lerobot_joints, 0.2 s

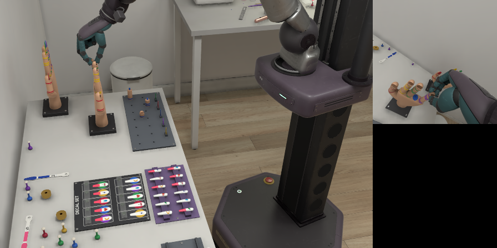R joints 7 38 -32 83 -129 -33 133, 628 -256 986, 2 0 -100, 96 -28 2, 5, tips 15 36 124, 24 57 125, 6 56 125, -10 41 57, -22 42 51. Torso joints 653. Base. Camera 922 966 1629, -37 -72 -58, -90 44 1
{"j1.pos": 6.7, "j2.pos": 38.5, "j3.pos": -32.1, "j4.pos": 83.0, "j5.pos": -128.6, "j6.pos": -33.3, "j7.pos": 133.4, "grip.pos": 6, "thumb_x.pos": 15.2, "thumb_y.pos": 36.0, "thumb_z.pos": 123.9, "index_x.pos": 24.1, "index_y.pos": 56.9, "index_z.pos": 125.4, "middle_x.pos": 6.4, "middle_y.pos": 55.9, "middle_z.pos": 125.2, "ring_x.pos": -10.5, "ring_y.pos": 40.9, "ring_z.pos": 56.5, "little_x.pos": -21.8, "little_y.pos": 41.6, "little_z.pos": 51.1, "t1.pos": 652.8, "forward.pos": 0.0, "left.pos": 0.0, "turn_left.pos": 0.0}

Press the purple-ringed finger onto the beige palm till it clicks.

{"j1.pos": 6.8, "j2.pos": 38.7, "j3.pos": -31.8, "j4.pos": 83.3, "j5.pos": -128.3, "j6.pos": -33.0, "j7.pos": 133.0, "grip.pos": 0, "thumb_x.pos": 16.1, "thumb_y.pos": 46.3, "thumb_z.pos": 120.5, "index_x.pos": 22.8, "index_y.pos": 51.1, "index_z.pos": 123.4, "middle_x.pos": 6.1, "middle_y.pos": 51.6, "middle_z.pos": 123.2, "ring_x.pos": -10.6, "ring_y.pos": 40.8, "ring_z.pos": 56.5, "little_x.pos": -21.1, "little_y.pos": 40.9, "little_z.pos": 51.9, "t1.pos": 652.8, "forward.pos": 0.0, "left.pos": 0.0, "turn_left.pos": 0.0}
